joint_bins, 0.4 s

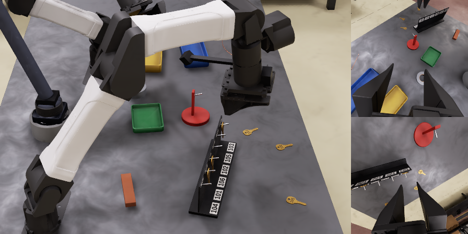R joints 30 38 53 78 83 41, 418 -36 128, 11 21 -97, 16 96 22, 35. L joints -30 -56 146 74 45 104, 223 221 157, 52 -51 -68, -76 -65 -9, 75. Camera 398 -1070 868, -7 80 -60, 100 9 0

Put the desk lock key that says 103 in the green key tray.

127 137 134 124 119 121 108 128 128 128 128 128 128 255
